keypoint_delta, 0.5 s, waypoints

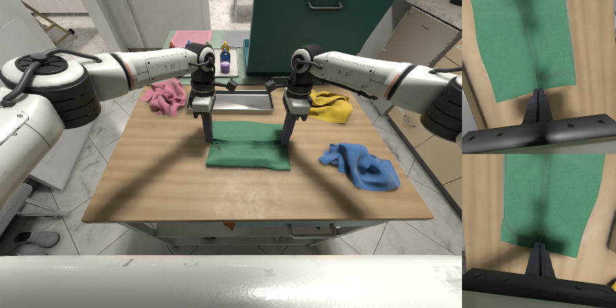R 192 472 390, 0 98 -21, 6 21 98, 2. L -78 473 400, 0 98 -21, -7 -21 -98, 2. Base. Head 0 55. Camera 1311, 0 82 57, 100 0 0

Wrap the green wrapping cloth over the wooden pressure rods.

R500501501499497486501503514 L500500501499497486501503514 B500500500
